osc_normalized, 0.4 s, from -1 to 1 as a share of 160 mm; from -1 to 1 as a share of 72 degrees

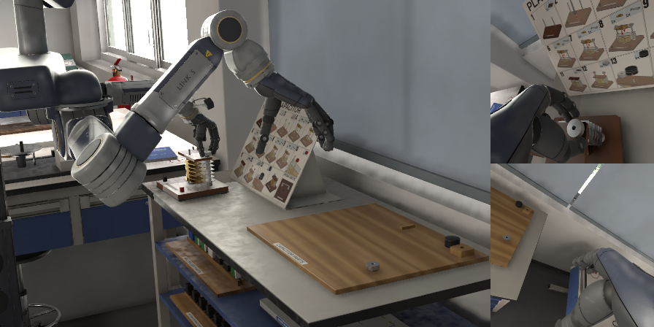R 401 -490 359, 0 0 -100, 97 -26 0, 96, tips 15 -12 123, 21 106 124, 4 106 125, -13 107 122, -28 104 102. L 579 486 135, -1 0 -100, -84 -54 0, 31, tips 15 -24 125, 24 -70 125, 7 -70 125, -10 -41 62, -22 -40 55. Base. Camera -169 -1663 651, 37 90 -24, 92 -39 -5

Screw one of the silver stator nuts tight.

[0.000, 0.000, 0.000, 0.000, 0.000, 0.000, -1.00, 0.000, 0.000, 0.000, 0.000, 0.000, 0.000, 0.000, 0.000, 0.000, 0.000, 0.000, 0.000, 0.000, 0.000, 0.000, 0.000, 0.001, 0.002, 0.000, -0.003, 0.585, 0.35, 0.000, 0.000, 0.000, 0.000, 0.000, 0.000, 0.000, 0.000, 0.000, 0.001, -0.001, 0.009, -0.003, 0.001, 0.008, 0.000, 0.000, 0.000]
